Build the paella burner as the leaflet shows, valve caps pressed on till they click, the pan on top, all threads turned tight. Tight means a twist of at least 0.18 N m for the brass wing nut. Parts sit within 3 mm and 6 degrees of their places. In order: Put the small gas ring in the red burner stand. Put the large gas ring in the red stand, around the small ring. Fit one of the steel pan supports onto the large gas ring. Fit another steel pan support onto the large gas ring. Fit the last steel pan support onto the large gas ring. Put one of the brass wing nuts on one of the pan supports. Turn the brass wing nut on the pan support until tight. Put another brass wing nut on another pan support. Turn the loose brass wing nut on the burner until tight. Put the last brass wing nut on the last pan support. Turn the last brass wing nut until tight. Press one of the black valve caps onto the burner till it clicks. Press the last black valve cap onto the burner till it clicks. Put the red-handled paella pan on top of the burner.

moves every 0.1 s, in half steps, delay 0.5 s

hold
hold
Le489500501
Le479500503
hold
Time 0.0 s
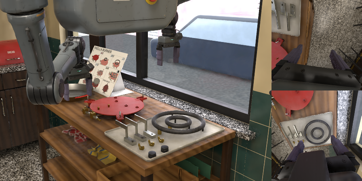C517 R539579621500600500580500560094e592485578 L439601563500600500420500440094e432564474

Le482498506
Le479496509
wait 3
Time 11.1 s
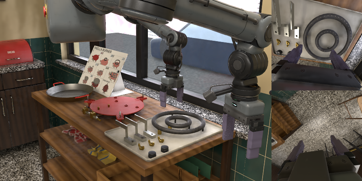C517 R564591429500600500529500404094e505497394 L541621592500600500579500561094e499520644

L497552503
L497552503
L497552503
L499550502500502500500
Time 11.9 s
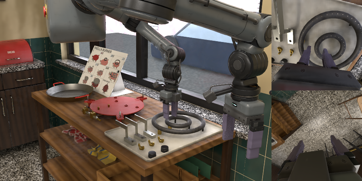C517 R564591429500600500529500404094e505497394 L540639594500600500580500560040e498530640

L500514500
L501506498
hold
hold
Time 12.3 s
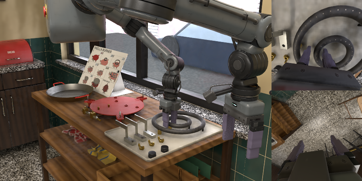C517 R564591429500600500529500404094e505497394 L539650594499600500580501560040e498535635

L499500502500500500460
hold
hold
hold
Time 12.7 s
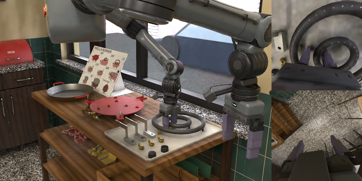C517 R564591429500600500529500404094e505497394 L540653594499600500580500560040e498537634

hold
hold
hold
hold
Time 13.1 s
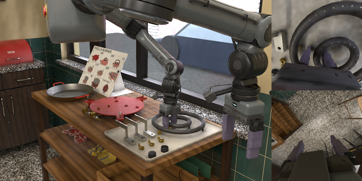C517 R564591429500600500529500404094e505497394 L540653594500600500580500560026e498537634

L500496500
L500486500
L500468500
L502450501
L498440506
L487438513501500498500
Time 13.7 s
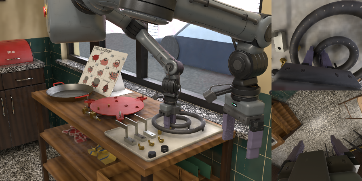C517 R564591429500600500529500404094e505497394 L540653594500600500580500560025e498537634

L463454529
L439474548501500498500e454474561
L420488561e439476566
L412494567501500498500e425480568
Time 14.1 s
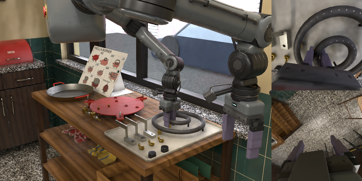C517 R564591429500600500529500404094e505497394 L539645594499600500580501560025e498532639

L408498569e416482566
L408496569501498498500e413478560
L410496571e408476554
L413494570503500497500e403472547
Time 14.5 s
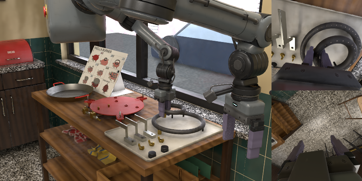C517 R564591429500600500529500404094e505497394 L531637600500600500580500560025e492527648

L410496571e399470540
L408496569e398468532
L410496571501498498500
L411496569503498497500
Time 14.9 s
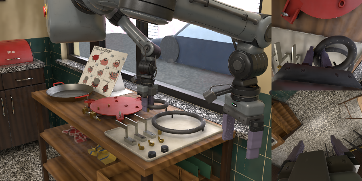C517 R564591429500600500529500404094e505498394 L509636617501600501580498560025e469521666

L409496568
L411496569
L424496559503500497500
L443500546
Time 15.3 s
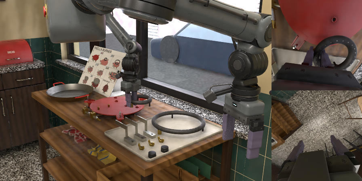C517 R564591429500600500529500404094e505497394 L489635633502600502580497560025e446514673

L467506524
L488508511
L499508504
L502506501
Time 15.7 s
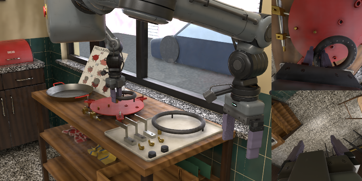C517 R564591429500600500529500404094e505497394 L472635646503600502579496561025e429508675

L500504500
hold
hold
hold
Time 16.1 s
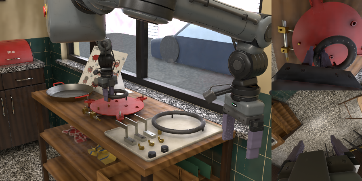C517 R564591429500600500529500404094e505497394 L464636653504600503579495560025e422505674

hold
hold
hold
hold
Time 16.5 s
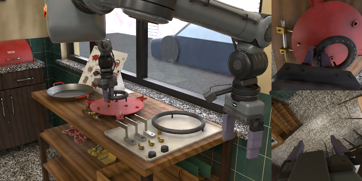C517 R564591429500600500529500404094e505497394 L464637653504600503579495561025e423506674

hold
L502500501
L500502503501502498500
L499504504503504497500
L499506504501504496500
L500506503500504497500
L499506502
L500506500
L500508500
L500508500
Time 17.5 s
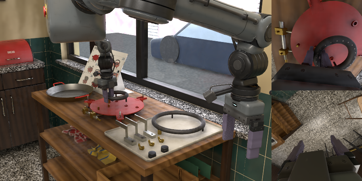C517 R564591429500600500529500404094e505497394 L464638653506600504581493559025e423506674

L500508500
L500508500
L502506501
L502506501
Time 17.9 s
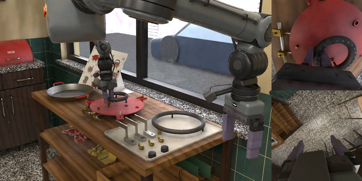C517 R564591429500600500529500404094e505497394 L463640654506600503581493558025e424507674

L500508500
L500508500
L500504500
L500502500
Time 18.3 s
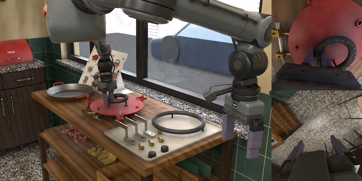C517 R564591429500600500529500404094e505497394 L463642654506600503581494558025e425508674

hold
hold
L500498500
hold
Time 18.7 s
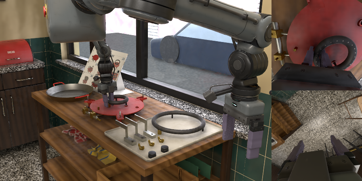C517 R564591429500600500529500404094e505497394 L463644654505600503581494558025e427509674

R500500500
hold
L500498500501500498515
L500500500500500500500
hold
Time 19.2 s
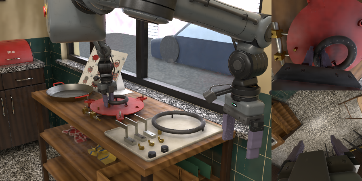C517 R564591429500600500529500404094e505497394 L463644653506600503581494558025e426509674

hold
hold
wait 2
L500498500
L502494501
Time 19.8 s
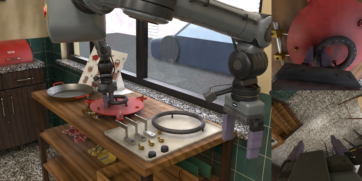C517 R564591429500600500529500404094e505497394 L463644653505600503581494558025e427510674

L502482501
L500464500
L503450497
L511446491
L527458471
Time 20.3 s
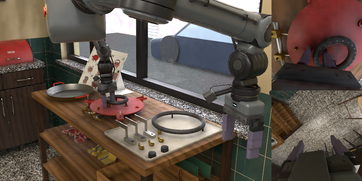C517 R564591429500600500529500404094e505497394 L463644653505600503581494558040e426509674

L552474444499498502500
L571486424
L580492413500500503500
L584494409499500504500e619544498
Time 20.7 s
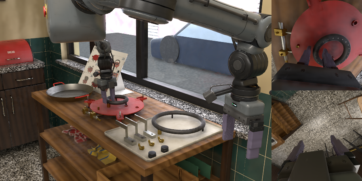C517 R564591429500600500529500404094e505497394 L464637653506600503581493558040e421505674

L585496407e627544486
L586496410499498502500e626540475
L583496407497498503500e625538463
L585496407e621534455
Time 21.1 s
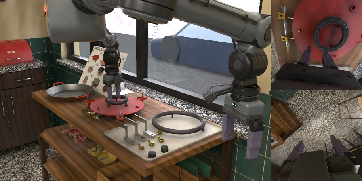C517 R564591429500600500529500404094e505497394 L476630640505600503581494559040e433510675

L584496409499500502500e616532443
L583496407499500502500e608530434
L584496409497498503500e602522428
L575498417
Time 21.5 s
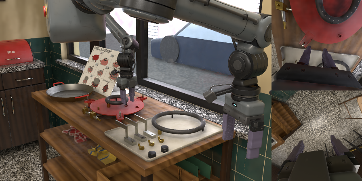C517 R564591429500600500529500404094e506497394 L494629619503600502581496559040e461519669

L566500430
L544508451
L525514474
L511516491
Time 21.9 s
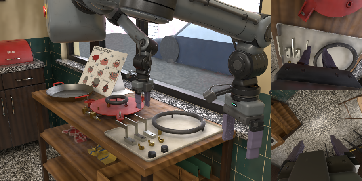C517 R564591429500600500529500404094e505497394 L513628599501600501580498559040e485525655

L504514495
L503510497500500500500
L503506500
hold
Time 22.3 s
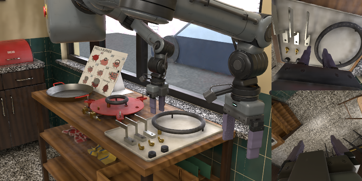C517 R564591429500600500529500404094e505497394 L525629585500600500580500560040e495528644

hold
hold
L500506500
L500512500
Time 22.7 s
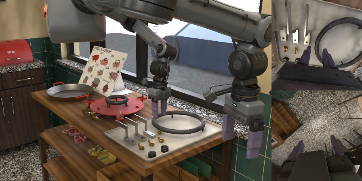C517 R564591429500600500529500404094e505497394 L526631584500600500580500560040e496530643

L498530499
L500548500
L501560498
L503564500e500526479
L502556501
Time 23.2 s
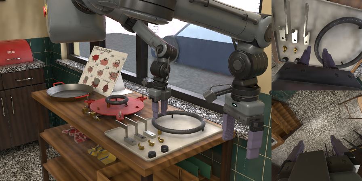C517 R564591429500600500529500404094e505497394 L527632584500600500580500560040e496530642

L500542500
L500530500
L500524500
L500514500
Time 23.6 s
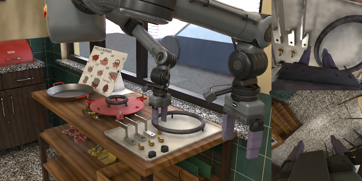C517 R564591429500600500529500404094e505497394 L527642584500600500580500560040e495535640

L500506500
hold
L500502500499500502500
L500500500499500502460
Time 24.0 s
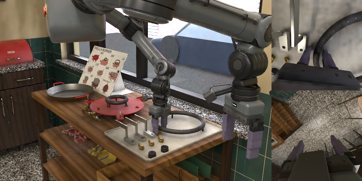C517 R564591429500600500529500404094e505497394 L527652584500600500580500560040e495540635

L500500500
hold
hold
hold
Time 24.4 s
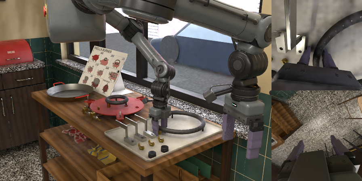C517 R564591429500600500529500404094e505497394 L527654584500600500580500560040e495540635

hold
hold
hold
hold
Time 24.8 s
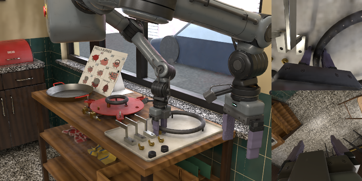C517 R564591429500600500529500404094e505497394 L527654584500600500580500560025e495540635

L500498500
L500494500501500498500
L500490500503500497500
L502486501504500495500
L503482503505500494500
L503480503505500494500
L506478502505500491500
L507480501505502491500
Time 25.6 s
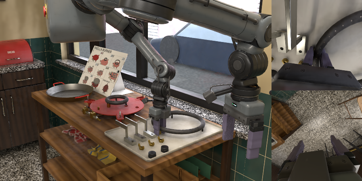C517 R564591429500600500529500404094e505497394 L527653584500600500580500560025e495540635

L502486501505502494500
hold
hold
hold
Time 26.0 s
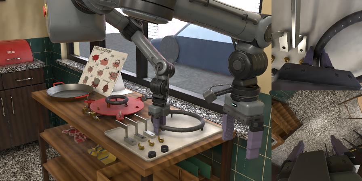C517 R564591429500600500529500404094e505497394 L527650584503600502580496560026e495539637

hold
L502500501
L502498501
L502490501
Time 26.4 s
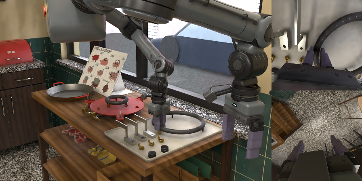C517 R564591429500600500529500404094e505497394 L527648584506600504580493559022e495538638

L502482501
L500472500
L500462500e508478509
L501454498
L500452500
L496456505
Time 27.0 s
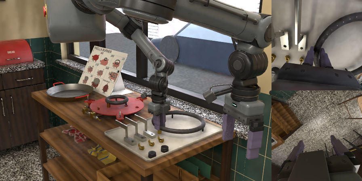C517 R564591429500600500529500404094e505497394 L527646585505600504580494560022e495537638

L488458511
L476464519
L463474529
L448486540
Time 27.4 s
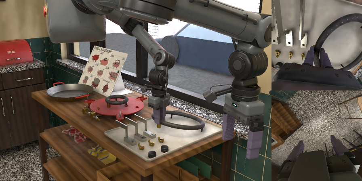C517 R564591429500600500529500404094e505497394 L527637584505600504580494560022e496533641

L440494546
L435498550e447486547
L432498553e442482548
L430500559e435482547
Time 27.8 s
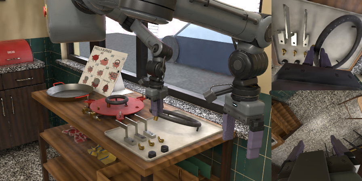C517 R564591429500600500529500404094e505497394 L522630588505600503581494559022e492529647

L427502559502492501500
L427500556
L428500555
L427502556
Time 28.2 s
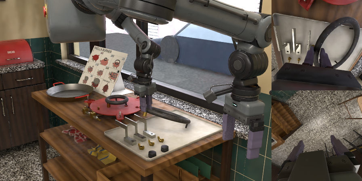C517 R564591429500600500529500404094e505497394 L510629597506600503581493558023e483527656

L424502559
L422502562
L423502561
L426502558
